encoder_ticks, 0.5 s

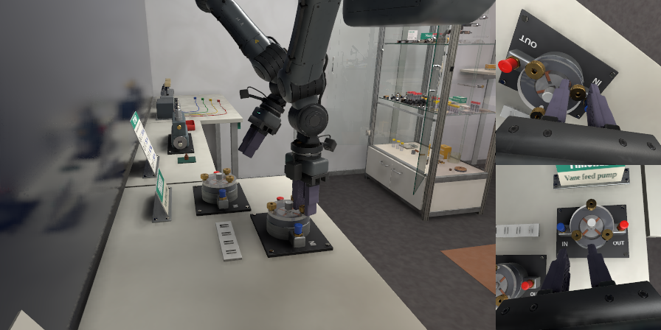R joints 85 28 -146 129 -46 -70 7, 320 -213 1001, 54 -6 -84, -11 -99 0, 29. L joints 87 -4 -143 104 -39 -14 -161, 294 43 931, -1 1 -100, -11 99 1, 29. Torso joints 639. Base. Camera 742 681 1299, -41 -85 -33, -90 43 -1
3017,2361,388,3519,1530,1256,2127,29,3035,2003,422,3228,1604,1893,218,29,639,0,0,2048

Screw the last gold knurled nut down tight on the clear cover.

3017,2359,386,3517,1534,1256,2125,29,2878,2167,641,3204,1406,1789,800,29,639,0,0,2048
